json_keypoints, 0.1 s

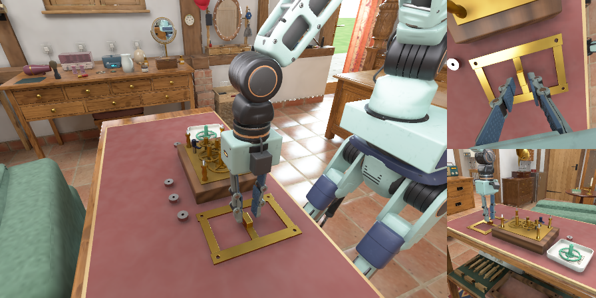R 504 76 59, 0 0 -100, -100 0 0, 30. Base. Camera 673 398 428, -29 -81 -52, -94 35 -1
{"arm": {"points": [504.1, 75.5, 179.5, 528.7, 75.9, 59.4, 478.5, 75.8, 59.6]}, "base": [0.0, 0.0, 0.000]}

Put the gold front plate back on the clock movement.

{"arm": {"points": [504.0, 75.4, 165.9, 528.7, 76.0, 45.8, 478.5, 75.8, 45.9]}}
